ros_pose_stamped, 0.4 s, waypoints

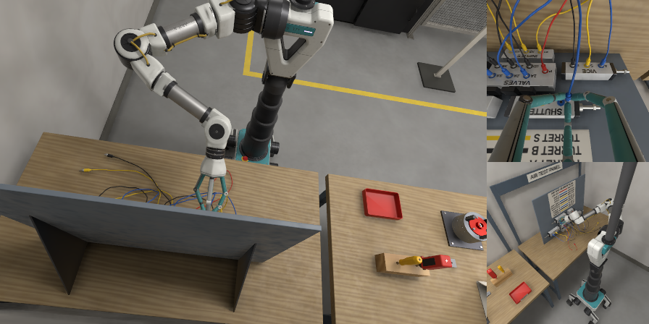R 662 -215 1057, 72 2 -69, 32 87 36, 12, tips 0 -11 200, 8 8 198, -14 8 200. Base. Camera 907 -191 1964, -45 7 -89, -10 99 13
pose: {position: {x: 0.6617, y: -0.2150, z: 1.0570}, orientation: {x: 0.228, y: 0.891, z: 0.107, w: 0.379}}
gripper: {position: 0.0124}
thumb: {thumb_x: 0.0000, thumb_y: -0.0107, thumb_z: 0.1997}
index: {index_x: 0.0078, index_y: 0.0083, index_z: 0.1979}
middle: {middle_x: -0.0137, middle_y: 0.0076, middle_z: 0.1997}
base: {forward: 0.0000, left: 0.0000, turn_left: 0.000}

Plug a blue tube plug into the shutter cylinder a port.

pose: {position: {x: 0.6833, y: -0.2338, z: 1.0543}, orientation: {x: 0.218, y: 0.897, z: 0.112, w: 0.369}}
gripper: {position: 0.0000}
thumb: {thumb_x: 0.0000, thumb_y: -0.0021, thumb_z: 0.1973}
index: {index_x: 0.0003, index_y: -0.0050, index_z: 0.1935}
middle: {middle_x: -0.0139, middle_y: 0.0078, middle_z: 0.1998}
